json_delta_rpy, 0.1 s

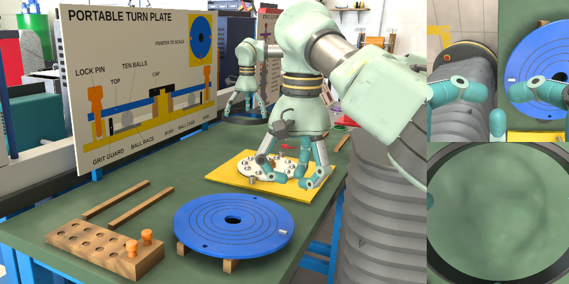R 574 -480 83, 0 1 -100, -82 -58 0, 142, tips 0 -80 147, 74 43 145, -74 43 144. L 339 323 169, 0 -1 -100, 96 28 -1, 24, tips 0 20 132, 17 -10 132, -17 -10 133. Base. Camera 318 903 424, 26 -92 -31, -96 -27 1

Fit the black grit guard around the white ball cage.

{"right": {"position": {"x": -8.2, "y": 21.1, "z": 0.1}}, "left": {"grip": 0.16}}
